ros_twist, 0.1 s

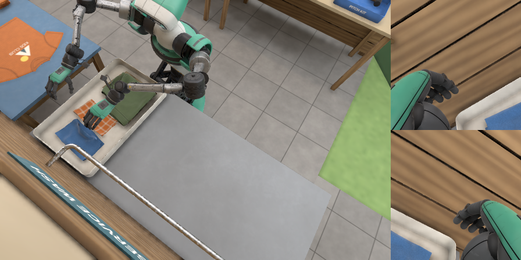R 684 -147 240, 44 19 -88, 89 5 45, 71, tips 15 4 125, 21 90 126, 4 90 126, -13 91 122, -27 91 109. L 671 84 243, 46 -15 -88, -89 -5 -45, 71, tips 15 -4 124, 21 -90 125, 4 -90 125, -13 -91 122, -27 -91 108. Base. Camera 749 725 1234, -34 -23 -91, -66 75 6

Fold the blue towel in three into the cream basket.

right_twist: {linear: {x: -0.039, y: -0.030, z: 0.096}, angular: {x: -0.04, y: -0.35, z: -0.01}}
right_gripper: {position: 0.079}
right_thumb: {thumb_x: 0.000, thumb_y: 0.019, thumb_z: 0.000}
right_index: {index_x: 0.000, index_y: -0.020, index_z: 0.000}
right_middle: {middle_x: 0.000, middle_y: -0.020, middle_z: 0.000}
right_ring: {ring_x: 0.000, ring_y: -0.020, ring_z: 0.000}
right_little: {little_x: 0.004, little_y: -0.013, little_z: 0.007}
left_twist: {linear: {x: -0.037, y: 0.022, z: 0.102}, angular: {x: -0.03, y: -0.33, z: -0.03}}
left_gripper: {position: 0.077}
left_thumb: {thumb_x: 0.000, thumb_y: -0.034, thumb_z: 0.000}
left_index: {index_x: 0.000, index_y: 0.033, index_z: 0.000}
left_middle: {middle_x: 0.000, middle_y: 0.033, middle_z: 0.000}
left_ring: {ring_x: 0.000, ring_y: 0.033, ring_z: 0.000}
left_little: {little_x: 0.009, little_y: 0.026, little_z: 0.005}
cmd_vel: {linear: {x: 0.000, y: 0.000}, angular: {z: 0.00}}
